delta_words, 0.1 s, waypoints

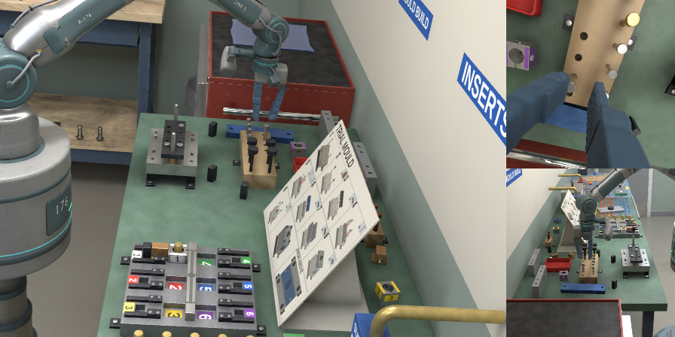R 106 850 1850, -1 100 0, -100 -1 -4, 26. Base. Camera 967, 5 48 88, 99 -11 0

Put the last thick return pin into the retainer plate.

R right 15 down 7 away 11 ccw 1 B500501500
